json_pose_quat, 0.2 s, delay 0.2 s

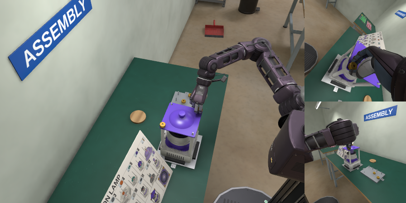R 431 -142 253, 0 -1 -100, 13 99 -1, 17, tips 11 25 104, 20 55 105, 5 54 105, -8 34 53, -18 33 48. Base. Camera 370 609 1124, 24 -62 -74, -95 -32 -3
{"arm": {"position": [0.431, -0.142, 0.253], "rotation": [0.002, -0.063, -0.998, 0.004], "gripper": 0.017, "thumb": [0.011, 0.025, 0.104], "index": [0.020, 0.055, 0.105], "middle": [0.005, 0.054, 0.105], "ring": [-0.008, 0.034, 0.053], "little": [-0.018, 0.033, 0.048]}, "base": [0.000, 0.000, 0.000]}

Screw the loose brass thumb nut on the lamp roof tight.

{"arm": {"position": [0.432, -0.140, 0.254], "rotation": [0.000, -0.449, -0.894, 0.002], "gripper": 0.002, "thumb": [0.016, 0.046, 0.097], "index": [0.018, 0.043, 0.101], "middle": [0.005, 0.045, 0.102], "ring": [-0.008, 0.034, 0.050], "little": [-0.017, 0.033, 0.045]}}
